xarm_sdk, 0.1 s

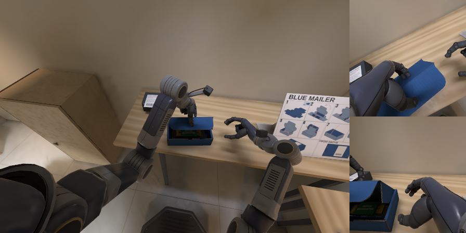R 515 -175 116, 20 70 -69, 98 -8 20, 55, tips 15 12 124, 23 82 125, 6 82 125, -10 40 65, -22 39 60. L 509 -5 166, -22 -28 -94, -98 4 22, 55, tips 16 -13 124, 24 -81 125, 6 -84 125, -10 -40 62, -21 -39 56. Base. Camera 111 12 630, 65 11 -75, 16 -99 0
right.set_servo_cartesian([515.0, -174.8, 115.9, 164.1, -44.1, 96.4])
right.set_gripper_position(490)
right.move_thumb(14.6, 11.7, 124.0)
right.move_index(23.4, 82.0, 125.1)
right.move_middle(6.3, 82.0, 125.4)
right.move_ring(-9.6, 39.7, 65.5)
right.move_little(-21.6, 39.1, 59.6)
left.set_servo_cartesian([508.7, -5.1, 166.3, 167.0, -16.2, -88.4])
left.set_gripper_position(486)
left.move_thumb(15.7, -12.5, 124.2)
left.move_index(23.9, -81.3, 125.5)
left.move_middle(6.2, -83.6, 125.0)
left.move_ring(-9.6, -40.5, 62.3)
left.move_little(-21.3, -39.4, 56.4)
base.move(0.0, 0.0, 0.0)

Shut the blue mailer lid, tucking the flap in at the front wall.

right.set_servo_cartesian([529.4, -179.5, 113.7, 163.2, -39.1, 104.0])
right.set_gripper_position(537)
right.move_thumb(14.7, 8.3, 124.0)
right.move_index(23.4, 85.5, 125.1)
right.move_middle(6.3, 85.6, 125.4)
right.move_little(-21.4, 39.4, 59.3)
left.set_servo_cartesian([508.2, -5.1, 165.8, 167.0, -16.2, -88.4])
left.set_gripper_position(490)
left.move_thumb(14.7, -11.0, 124.2)
left.move_index(23.9, -82.3, 125.5)
left.move_middle(6.1, -81.2, 124.7)
left.move_ring(-9.6, -40.5, 60.9)
left.move_little(-21.2, -39.9, 55.0)
